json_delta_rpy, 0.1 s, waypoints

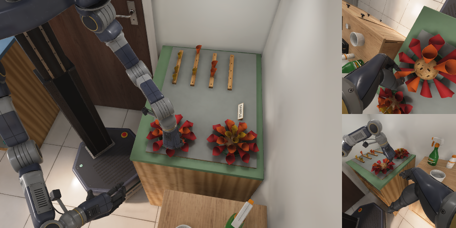R 501 -123 174, -55 42 -72, 52 85 10, 96, tips 15 -12 123, 21 106 124, 4 106 125, -13 107 122, -28 104 102. L 492 231 101, -1 62 -79, -41 72 56, 7, tips 16 -32 124, 15 -62 125, 7 -45 63, -10 -43 56, -22 -42 51. Base. Camera 899 -103 1066, -45 34 -83, 65 76 -5

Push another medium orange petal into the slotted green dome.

{"right": {"position": {"x": -0.1, "y": 0.1, "z": 0.0}}, "left": {"position": {"x": -0.4, "y": -0.8, "z": -1.7}, "rotation": {"roll": 0.6, "pitch": 0.4, "yaw": 0.6}, "grip": 0.00, "thumb": {"thumb_x": 1.1, "thumb_y": -7.9, "thumb_z": -2.1}, "index": {"index_x": 1.0, "index_y": 7.8, "index_z": -2.1}, "middle": {"middle_x": 0.0, "middle_y": -0.1, "middle_z": 0.0}, "ring": {"ring_x": -0.1, "ring_y": -0.2, "ring_z": -0.1}, "little": {"little_x": 0.4, "little_y": 0.0, "little_z": -0.1}}, "base": {"forward": -0.3, "left": 0.1, "turn_left": 0.0}}
